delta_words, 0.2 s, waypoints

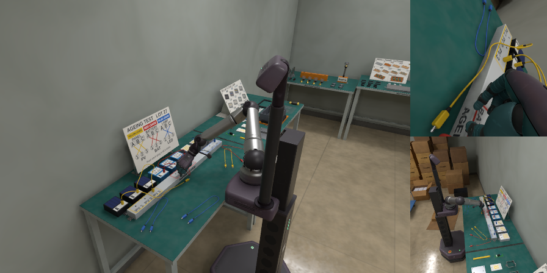R -135 980 1345, -29 94 18, -53 0 -85, 9, tips 15 30 125, 15 64 126, 6 43 74, -10 40 66, -21 39 59. Base. Camera 1040, 0 47 88, 100 0 0

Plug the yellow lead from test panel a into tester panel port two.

R left 1 down 28 close 6t500506499i500494499m500500500r500500500l500501499 B500500500
